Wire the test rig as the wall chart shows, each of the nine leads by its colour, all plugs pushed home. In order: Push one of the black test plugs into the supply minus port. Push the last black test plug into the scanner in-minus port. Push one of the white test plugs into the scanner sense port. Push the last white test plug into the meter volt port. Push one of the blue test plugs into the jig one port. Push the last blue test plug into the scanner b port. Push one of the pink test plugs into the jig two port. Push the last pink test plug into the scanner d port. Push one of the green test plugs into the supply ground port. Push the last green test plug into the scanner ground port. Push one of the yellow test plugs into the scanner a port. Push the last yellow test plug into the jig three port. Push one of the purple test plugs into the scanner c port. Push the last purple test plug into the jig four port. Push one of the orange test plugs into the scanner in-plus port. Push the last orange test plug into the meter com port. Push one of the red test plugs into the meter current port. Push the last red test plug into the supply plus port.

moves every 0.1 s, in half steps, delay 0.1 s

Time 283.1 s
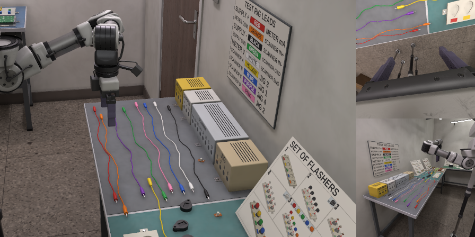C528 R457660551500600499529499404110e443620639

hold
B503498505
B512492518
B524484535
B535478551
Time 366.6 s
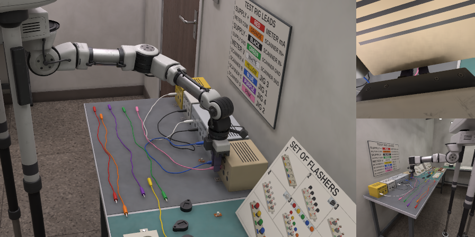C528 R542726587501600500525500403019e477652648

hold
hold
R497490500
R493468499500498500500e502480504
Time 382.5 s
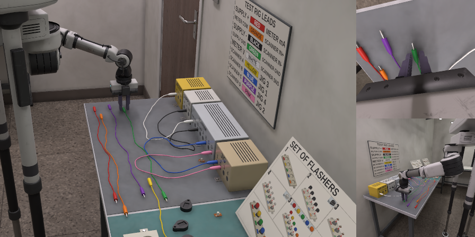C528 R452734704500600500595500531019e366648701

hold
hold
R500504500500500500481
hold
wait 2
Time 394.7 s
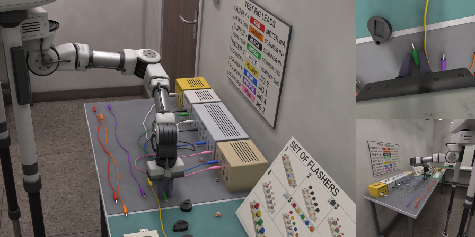C528 R500735556500600500405500470015e479654642

hold
R500500500
R499482501
R499458504500498500500
R504440517500492500500e497468521
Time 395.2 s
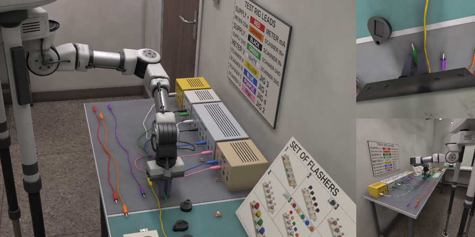C528 R500734556500600499405500470010e479654642

R508438531500486500500e493462532
R508452542500480500500
R507468549501476501500
R509476562501470501500
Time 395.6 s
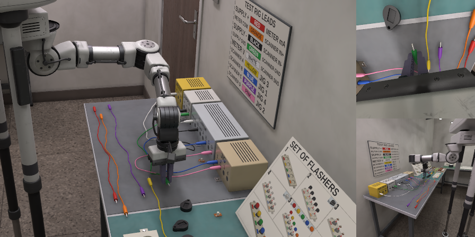C528 R501722562501600499408500461010e478648649

R513480573500466500500
R515486580500464500500e466488566
R514492581500462500500e464490562
R515498580500462500500e464494556
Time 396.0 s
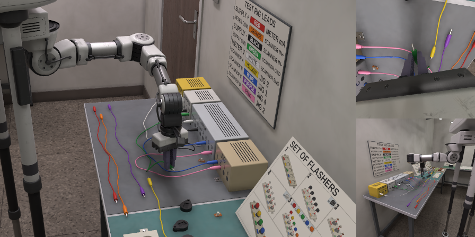C528 R503718577500600499420500440010e472645661

R515500580500462500500e461494556
R514500581500462500500
R514500581501462501500
R515500580501462501500
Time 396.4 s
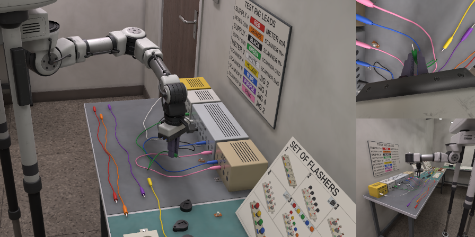C528 R506717594501600499440500420010e463644673

R515500580500462500500
R515500580500462500500e457492542
R514500581500462500500
R514500581500462500500
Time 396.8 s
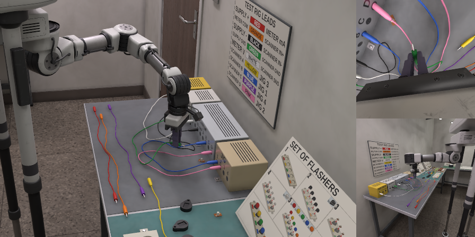C528 R509717611501600499464500407010e455644682

R515500580500462500500
R515500580501462501500
R513502579501462501500
R517510568501464499500e473500519
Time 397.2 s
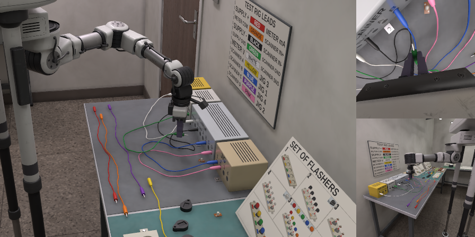C528 R512717628500600500491500400010e446644689

R519522554501464499500e482508511
R522538535500468500500e501516499
R527546518500472500500
R530534508500484500500
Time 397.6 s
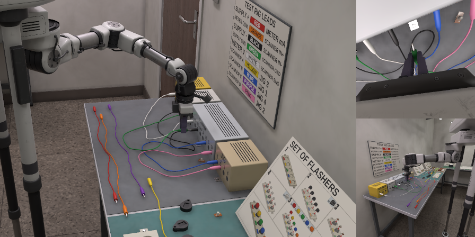C528 R515722640500600500517500402010e443646691

R529514507500494500500
R519502503501498499500
R507500501
hold
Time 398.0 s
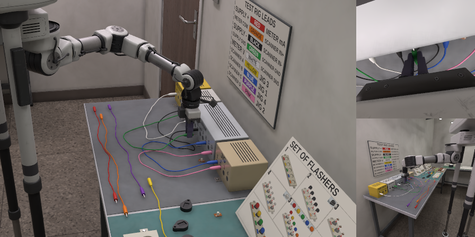C528 R521726641500600500525500403010e446649689

hold
R506500502497500500500
R513500503
R516500503
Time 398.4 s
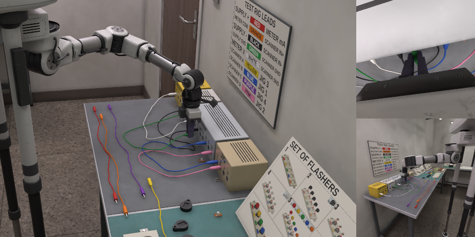C528 R522726642501600500525499403010e446649689

R517500505
R519500503
R520500504
R522500506
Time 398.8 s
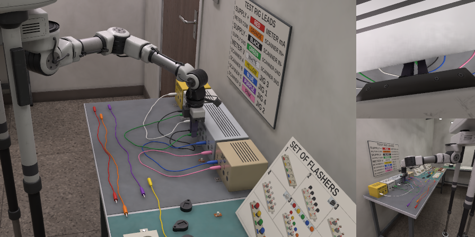C528 R525726643500600500525499403010e448650687

R522500506
R522500506
R520500504
R517500505
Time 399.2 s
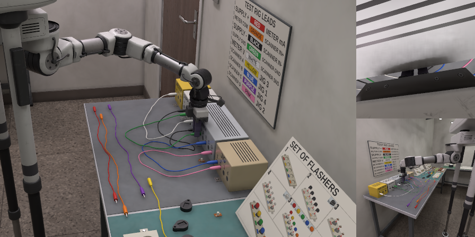C528 R528726643499600499525500403010e450650685

R516500503
R507500501e499494501
R500500500e491492508
R497500500e491492508
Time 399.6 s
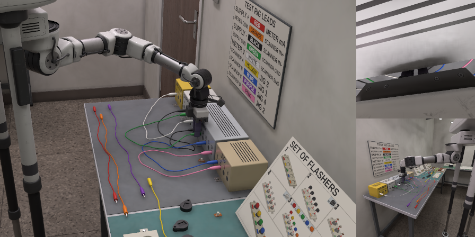C528 R528726643499600499525500403010e450650685

Re497496503
hold
hold
R499500499500500500510
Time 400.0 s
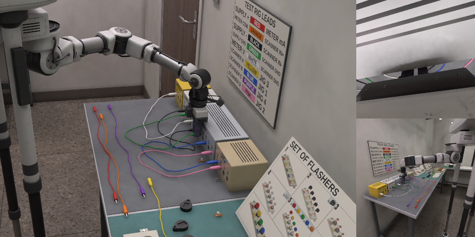C528 R528726643501600500525499403010e450649686

R499500499500500500509
hold
hold
R497496500
R494478500
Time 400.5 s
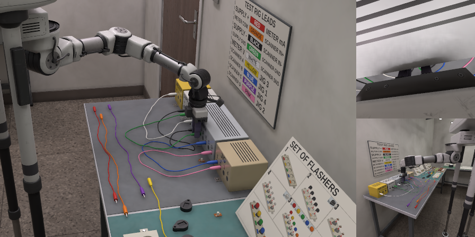C528 R527726643501600500525499403019e450649686

R489460498500498500500
R477458493500492500500
R465466485500484500500
R458478469500476500500
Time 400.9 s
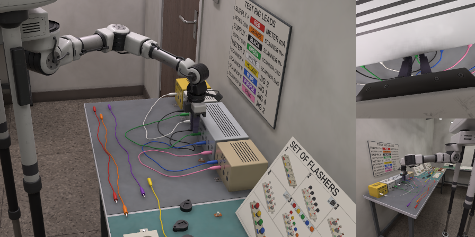C528 R525720642501600500528499404019e447646688

R457486452500470500500e493490505
R458494436500468500500e507492495
R457500425499464501500e514498491
R458504420499462501500e523504483
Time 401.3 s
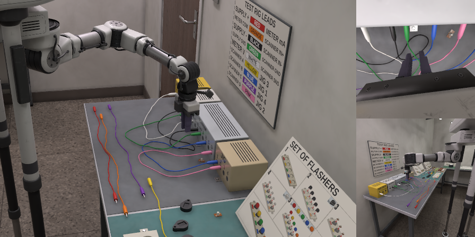C528 R516716633501600500546500411019e446644689

R461500420499462501500
R460500419499464501500
R460500422499464501500
R460502422500462500500
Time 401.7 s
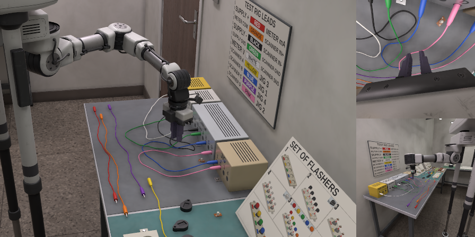C528 R509717618501600500566499425019e451645685

R460502422500462500500e533508468
R460502419499462501500e536506465
R460502422499462501500
R460502422499462501500
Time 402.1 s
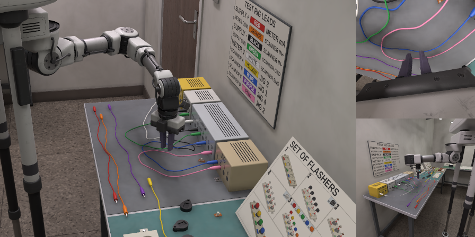C528 R499717599501600500586500448019e458647679

R461500423500464500500
R463502424500466500500
R465502431499468501500e533508454
R474500448499474501500e525504463
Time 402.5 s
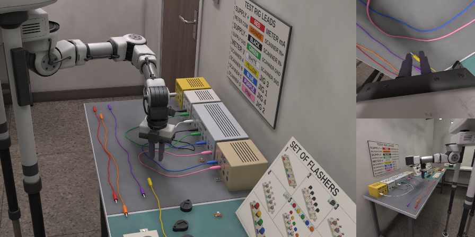C528 R491717583500600500596500473019e466651669

R482500466500482500500
R490502484
hold
R500500500
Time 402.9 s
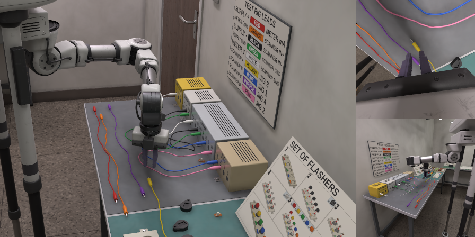C528 R487717575500600500599500486019e470652663

hold
R500504500500500500509
R503524500
R503546500
R503564500
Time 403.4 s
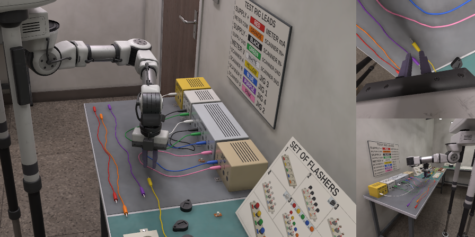C528 R487719575500600500599500486019e470653663

R500570500499500501500e496534496
R500558500e497526495
R501540501e497518497
R500520500
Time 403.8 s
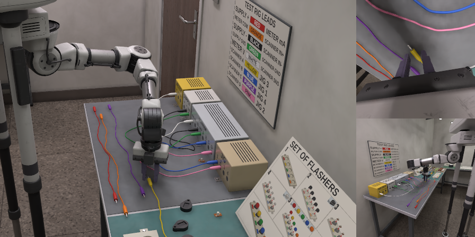C528 R487733575499600500599501486028e469659662

hold
hold
R500504500500498500472
hold
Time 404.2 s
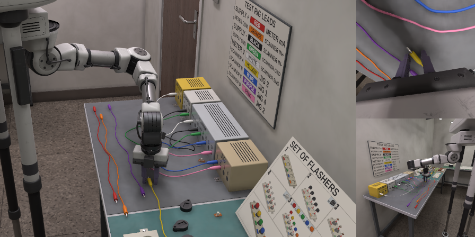C528 R487735575500600500599500486028e469661662

hold
hold
hold
hold
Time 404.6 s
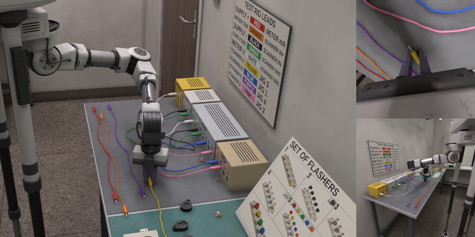C528 R487735575500600500599500487011e469661662

hold
hold
R500492500
R500470500
R502448510500502500500
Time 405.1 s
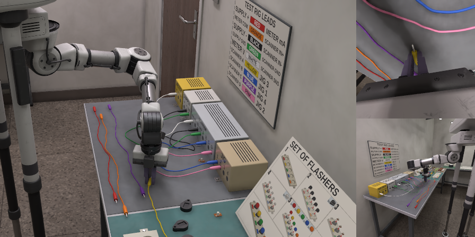C528 R487734575500600500599500487010e469661662

R503436527e492462525
R504442541500502500500e482460538
R503458551500504500500e473470546
R500474567e460476558
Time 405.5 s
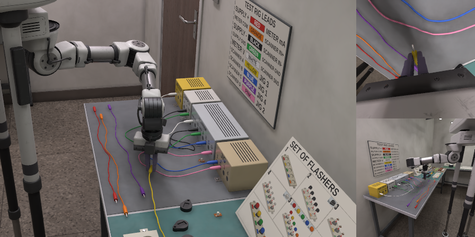C528 R488723579500600500599500486010e467654667

R494480585500506500500
R489484600500508500500
R485490607501508501500e420480576
R483496610501506501500e410478575
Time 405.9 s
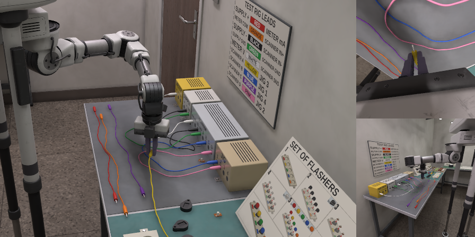C528 R487718596500600499598499481010e455650681

R480498610501506501500e404478570
R481500609500508500500e402480560
R480500608500508500500
R480500608501508501500
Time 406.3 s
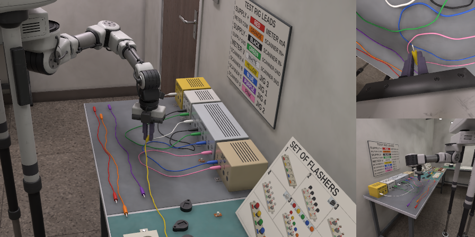C528 R483717620500600499597500476010e435645696

R481498609501506501500
R481500609500506500500e403478529
R480502608501508499500
R478502609503508500500
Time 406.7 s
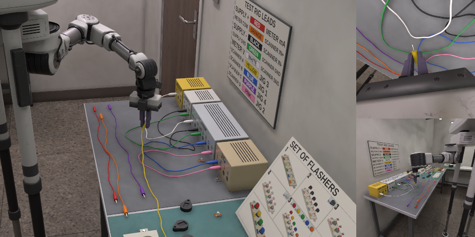C528 R478717643500600499596500471010e413642703

R481502609501508501500
R481498609500508500500e425486503
R481498609500506500500e426484502
R481500609501506499500e435488498
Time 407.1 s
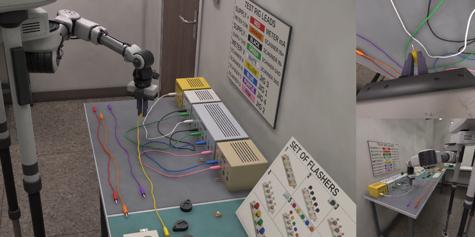C528 R474717666500600500594500465010e395639706

R483502607500508500500e450494496
R489498591501512501500
R502500564501516501500
R520500523501520499500
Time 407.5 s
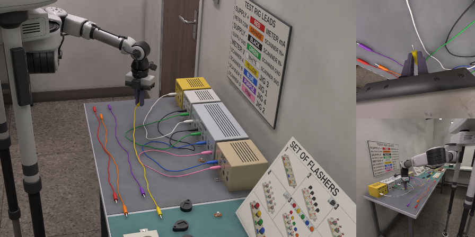C528 R470717687500600499592500460010e384638705

R538500481501524499500
R552500447500528500500e567502503
R562500424500530500500e585502500
R564500412500530500500e592504496
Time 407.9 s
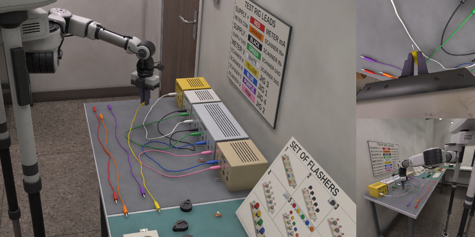C528 R477717686500600500583500445010e391638705

R564502407500530500500e593510491
R564500410500530500500e591506487
R564498410499530499500e595506480
R564500410499530499500e595508474
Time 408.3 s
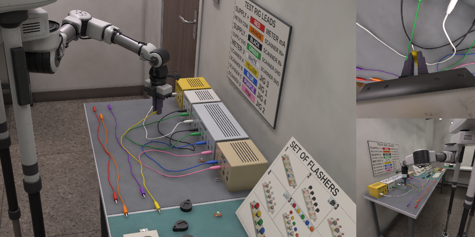C528 R491717667499600500569501428010e411639704

R564500410500530500500e596510470
R564500410500530500500e594508463
R564500410500530500500e592510456
R563506417500530497500e588508452
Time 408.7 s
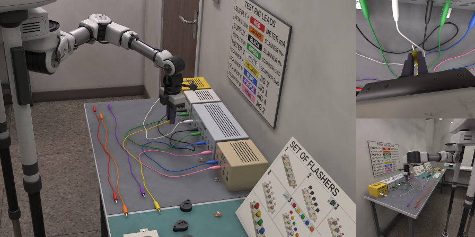C528 R505717648499600500551500414010e431641697

R561514425500530497500
R554528449499526499500
R543542479500522500500
R533544499500514500500
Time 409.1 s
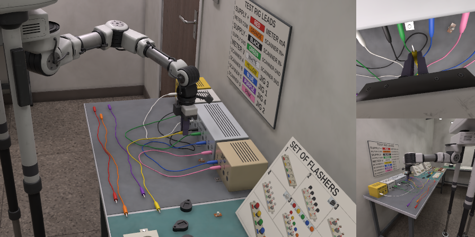C528 R517720633500600500532500405010e448644688

R530526508
R523508507501502499500
hold
hold
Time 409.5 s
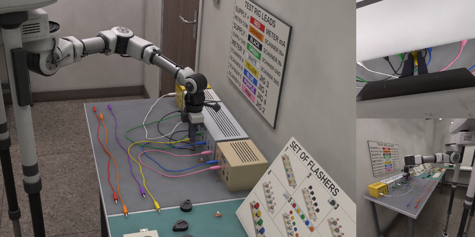C528 R524727633499600500526500403010e452648684

hold
R507498501497502500500
R514498502
R516500503e509494492
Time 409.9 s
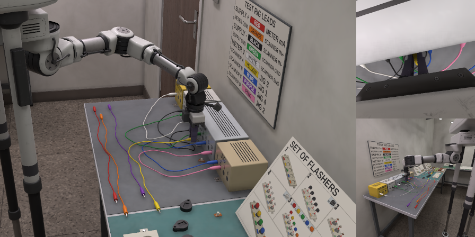C528 R525726634500600499525500403010e452648684

R517500505e505494494
R519500506
R520500504
R522500506
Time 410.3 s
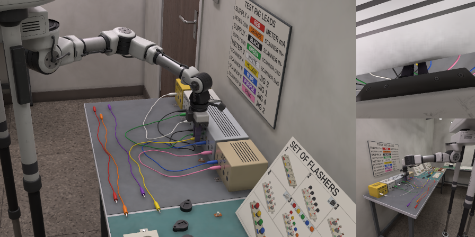C528 R528726635499600499525499403010e454648682

R523500504500500497500
R522500506
R522500506
hold
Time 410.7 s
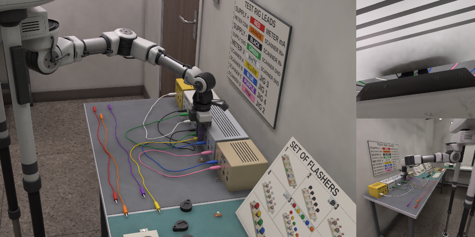C528 R530726635499600499525499403010e455649681

R517500505
R509500502
R500500500
R499500499
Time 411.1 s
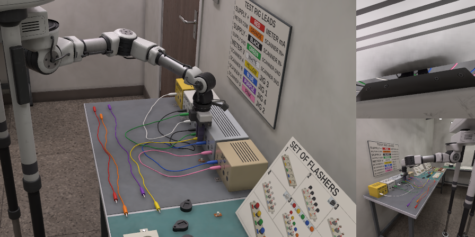C528 R530726635499600499525499403010e455649681

hold
hold
R499500499500500500510
R499500499500500500509
hold
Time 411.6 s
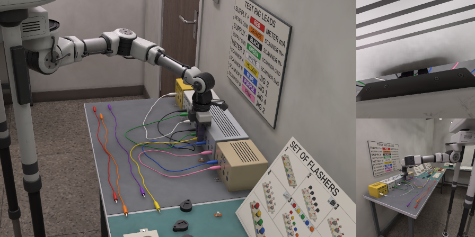C528 R530726635500600499525499403010e455649682

hold
hold
hold
R497488500
R493466499500502500500e498474506
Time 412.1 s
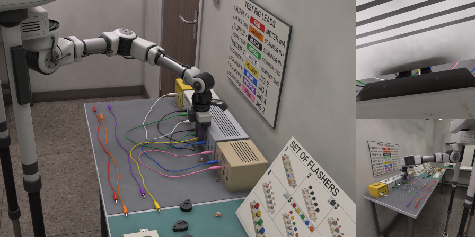C528 R530726635500600499525499403019e455649682

R484456497500508500500
R473462492500514500500
R466474478500520500500
R464482460500528500500
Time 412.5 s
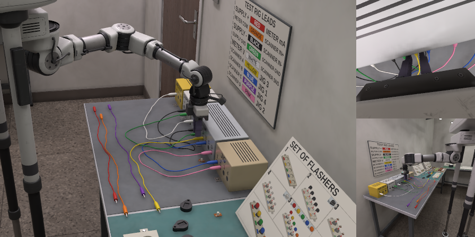C528 R527719634500600499520499402019e453644684

R464490438501534501500
R466496424501536501500e522490482
R469500417500538500500
R472502414500538500500
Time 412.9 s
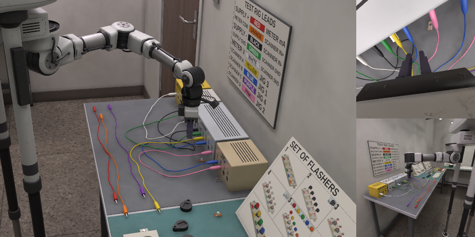C528 R519716622500600500497500400019e454642683

R472502414500538500500
R472502414499538501500e535498464
R472500414499538501500
R472500414500538500500
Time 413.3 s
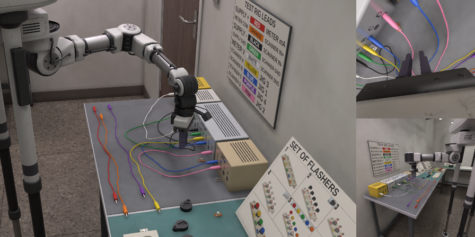C528 R514717604500600500469500405019e461643676

R472500414500536500500
R472502414500536500500
R472502414500538500500e538502442
R472502414500538500500e536496441
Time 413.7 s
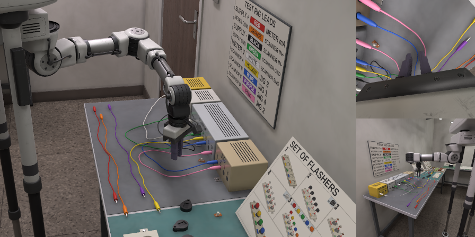C528 R508717586500600500445500417019e469644666

R472500414500538500500
R472502414500538500500
R472500414500538500500
R472500414500538500500e527504430
